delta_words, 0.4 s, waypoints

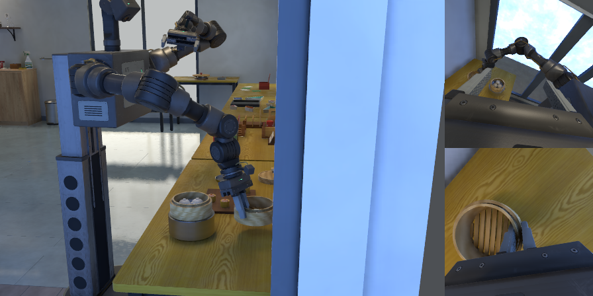R 68 545 1288, 29 93 -22, -60 0 -80, 14. L -162 47 1703, -3 29 -96, -99 -14 -1, 110. Camera 1382, 0 25 97, 100 0 0

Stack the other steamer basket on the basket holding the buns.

R left 60 up 77 away 6 ccw 1 close 14 L right 0
